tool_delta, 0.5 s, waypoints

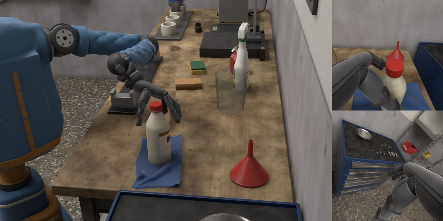R -458 470 918, 0 100 0, 57 0 -82, 96, tips 17 -13 122, 29 106 123, 6 107 125, -18 107 121. L -53 640 1150, 8 80 -60, -99 0 -13, 96, tips 17 13 122, 29 -102 125, 6 -107 125, -13 -41 67. Camera 781, -2 47 88, 100 5 0

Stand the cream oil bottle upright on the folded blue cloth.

R500500500 L508473424495493507500t500501500i501496498m500500500r500500500
